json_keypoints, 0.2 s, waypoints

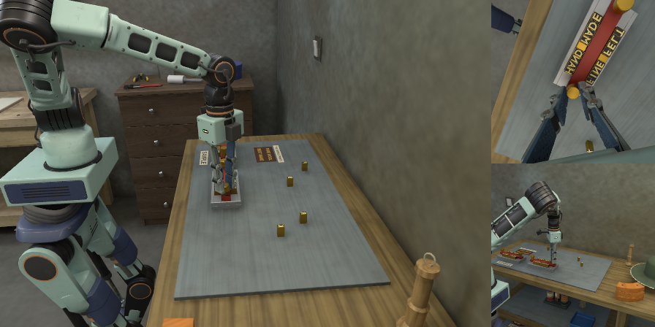R 446 -138 80, 0 0 -100, 73 68 0, 22. Base. Camera 460 -929 517, 5 90 -44, 100 -7 -3
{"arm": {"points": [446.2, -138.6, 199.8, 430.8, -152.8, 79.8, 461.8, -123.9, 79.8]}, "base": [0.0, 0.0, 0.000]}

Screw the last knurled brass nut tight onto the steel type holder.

{"arm": {"points": [446.8, -138.4, 200.0, 426.8, -143.4, 80.1, 465.9, -132.9, 80.0]}, "base": [0.0, -0.1, 0.000]}
